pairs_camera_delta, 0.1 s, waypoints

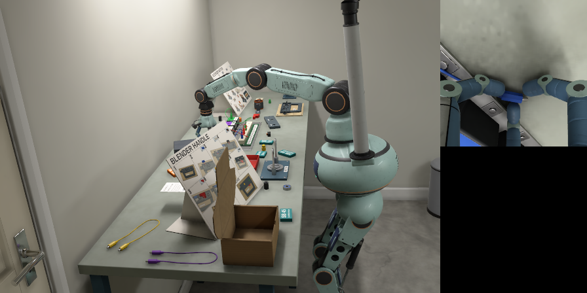R -56 -25 2313, 8 92 39, -28 -35 89, 26, tips 0 -21 132, 18 11 132, -18 10 132. Base. Camera 1629, -9 -94 -34

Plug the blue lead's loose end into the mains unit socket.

position x=+0 y=+0 z=+0 rotation rx=+0.5 ry=+0.3 rz=+0.1 grip=+1 thumb thumb_x=+0 thumb_y=+0 thumb_z=+0 index index_x=+0 index_y=+0 index_z=+0 middle middle_x=+0 middle_y=+0 middle_z=+0 | base forward=+0 left=+0 turn_left=+0.0
